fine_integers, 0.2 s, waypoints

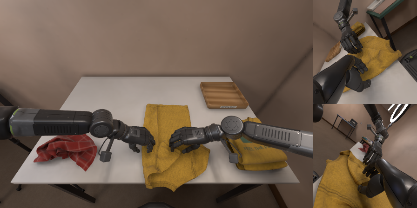R 357 -93 819, -2 40 -92, 3 92 40, 38, tips 16 20 125, 21 73 125, 4 71 125, -12 72 122, -28 74 109. L 359 55 813, 1 -7 -100, -10 99 -7, 27, tips 15 -26 125, 21 -68 125, 4 -68 125, -13 -68 122, -28 -70 109. Base. Head 0 42. Camera 110 0 1349, 69 0 -72, 0 -100 0
35729,-9296,81854,-411,-30516,-6299,3772,1558,1958,12457,2051,7330,12541,394,7130,12536,-1234,7178,12201,-2804,7373,10926,35911,5542,81269,-1627,31335,-1136,2708,1473,-2581,12450,2107,-6774,12526,406,-6803,12514,-1256,-6828,12159,-2783,-7016,10887,0,0,0,1,7319

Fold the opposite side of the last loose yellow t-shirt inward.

35711,-9484,81831,-420,-30614,-5771,3578,1518,2143,12449,2053,7287,12546,402,7217,12534,-1201,7125,12173,-2796,7460,10914,35891,5606,81774,-1635,31351,-1130,2711,1484,-2571,12453,2109,-6738,12527,357,-6819,12538,-1253,-6835,12156,-2777,-7088,10885,4,9,2,-28,7312
